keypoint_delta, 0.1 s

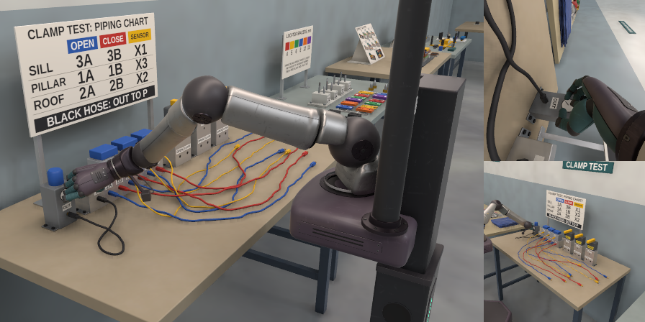R -447 588 1199, -72 59 36, -53 -12 -84, 10, tips 18 29 106, 18 65 107, 6 43 74, -10 40 66, -21 39 60. Base. Camera 671, 1 37 93, 100 -2 0

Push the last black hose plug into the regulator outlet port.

R497503497506503506502505498t500500500i500500500m500500500r500500500l500500499 B500500500
